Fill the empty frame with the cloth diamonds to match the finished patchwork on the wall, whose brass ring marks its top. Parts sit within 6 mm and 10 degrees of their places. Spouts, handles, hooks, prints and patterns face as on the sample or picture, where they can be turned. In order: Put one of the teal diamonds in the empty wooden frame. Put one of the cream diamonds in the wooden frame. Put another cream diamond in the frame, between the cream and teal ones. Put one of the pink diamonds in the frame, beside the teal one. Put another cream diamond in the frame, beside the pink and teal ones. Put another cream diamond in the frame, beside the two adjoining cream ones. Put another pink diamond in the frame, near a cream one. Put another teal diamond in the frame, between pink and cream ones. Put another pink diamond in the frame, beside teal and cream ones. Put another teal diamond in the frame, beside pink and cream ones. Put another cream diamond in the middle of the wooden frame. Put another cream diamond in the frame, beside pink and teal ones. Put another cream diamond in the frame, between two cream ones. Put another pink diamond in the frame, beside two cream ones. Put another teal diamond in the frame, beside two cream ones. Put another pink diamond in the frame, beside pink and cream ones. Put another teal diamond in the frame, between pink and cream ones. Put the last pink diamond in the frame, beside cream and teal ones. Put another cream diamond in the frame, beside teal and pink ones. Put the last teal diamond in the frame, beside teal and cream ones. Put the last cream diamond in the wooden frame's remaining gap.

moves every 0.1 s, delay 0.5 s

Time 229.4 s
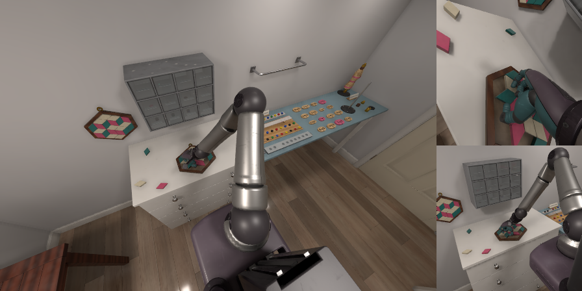C551 R458691366500600500419500559027t516518606i516577608m506543573r491540565l479539559e528564341

R457498455500497500500
R456506454500497500500
R457512454500497500500
R461515458500497500500
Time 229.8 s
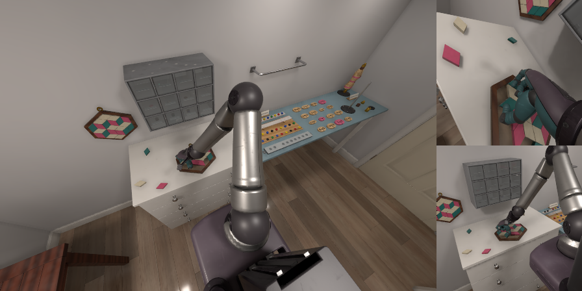C551 R450685358500600500418500557028t516517606i516577607m506543574r491540566l479539559e520559337

R466514464500497500500
R475511473e473514499
R484508481e483511501
R493504490500499501500e492507502
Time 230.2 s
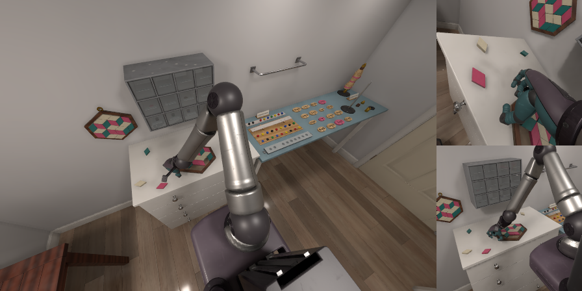C551 R435687343500600500416500554028t516517606i516576608m506543574r491540566l479539559e504559334

Re496503500
R500500499
hold
hold
